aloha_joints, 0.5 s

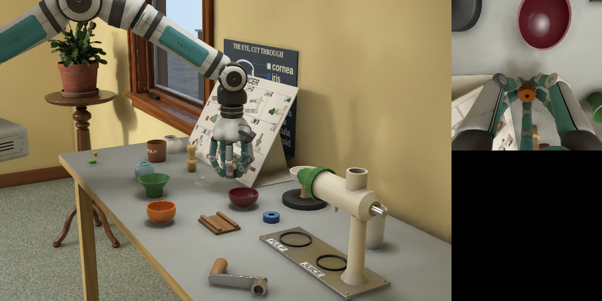R joints 40 51 72 0 57 -147, 565 -424 58, 0 0 -100, -29 96 0, 29, tips 0 -21 147, 20 -7 146, 14 18 147, -13 19 147, -21 -6 147. Torso joints 698. Base. Camera -476 -1385 532, 70 66 -28, 69 -73 0
[0.700, 0.884, 1.264, 0.002, 0.992, -2.570, 0.18, 0.000, -0.021, 0.147, 0.020, -0.007, 0.146, 0.014, 0.018, 0.147, -0.013, 0.019, 0.147, -0.021, -0.006, 0.147, 0.698, 0.000, 0.000, 0.000]

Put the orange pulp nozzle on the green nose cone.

[0.666, 0.859, 1.255, -0.261, 1.018, -2.594, 0.09, 0.000, -0.012, 0.143, 0.011, -0.004, 0.142, 0.005, 0.009, 0.141, -0.006, 0.008, 0.141, -0.009, -0.003, 0.141, 0.698, 0.000, 0.000, 0.000]
